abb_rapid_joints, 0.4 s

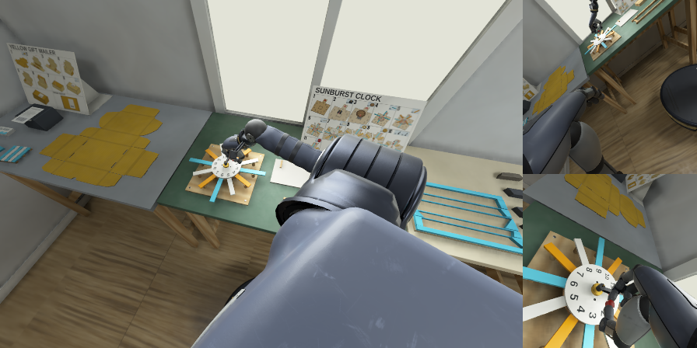R joints -5 41 4 105 40 -62 3, 478 -395 84, -1 0 -100, 100 8 -1, 2, tips 18 34 106, 19 57 108, 7 45 63, -10 43 56, -22 42 51. L joints -46 56 51 122 103 -85 -63, 284 399 232, 0 0 -100, -35 94 0, 96, tips 15 29 113, 21 -122 113, 4 -123 115, -12 -123 111, -29 -118 91. Torso joints 789. Base. Head -54 55. Camera 93 -58 700, 34 -46 -82, -81 -59 0
T_ROB_R: MoveAbsJ [-5.1,40.8,3.6,104.7,39.6,-61.8,2.8], vmax, fine, tool0;
T_ROB_R: g_MoveTo 1.6;
T_ROB_R: Set_thumb [18.4,34.3,105.7];
T_ROB_R: Set_index [18.5,57.0,107.9];
T_ROB_R: Set_middle [6.5,44.7,63.0];
T_ROB_R: Set_ring [-9.9,42.8,55.5];
T_ROB_R: Set_little [-21.8,41.9,50.7];
T_ROB_L: MoveAbsJ [-45.6,55.9,50.7,122.2,103.3,-85.2,-63.0], vmax, fine, tool0;
T_ROB_L: g_MoveTo 96.0;
T_ROB_L: Set_thumb [14.6,28.9,113.0];
T_ROB_L: Set_index [21.2,-121.9,113.5];
T_ROB_L: Set_middle [4.2,-122.7,114.8];
T_ROB_L: Set_ring [-12.3,-123.4,111.3];
T_ROB_L: Set_little [-28.8,-118.2,91.3];
Set_torso [789.2];
Set_base [0.0,0.0,0.0];
Set_head [-53.8,55.0];

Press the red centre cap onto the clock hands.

T_ROB_R: MoveAbsJ [2.4,37.9,-1.7,99.8,36.4,-62.1,3.4], vmax, fine, tool0;
T_ROB_R: g_MoveTo 0.6;
T_ROB_R: Set_thumb [19.3,45.2,99.7];
T_ROB_R: Set_index [21.4,45.0,99.9];
T_ROB_R: Set_middle [6.5,44.8,63.0];
T_ROB_R: Set_ring [-10.2,42.5,55.7];
T_ROB_R: Set_little [-21.1,41.1,51.3];
T_ROB_L: Set_thumb [14.7,29.2,112.8];
T_ROB_L: Set_index [21.2,-122.4,112.9];
T_ROB_L: Set_middle [4.2,-123.1,114.4];
T_ROB_L: Set_ring [-12.4,-123.4,111.3];
T_ROB_L: Set_little [-29.2,-119.9,90.0];
Set_base [0.0,-0.2,0.0];
Set_head [-53.7,54.9];
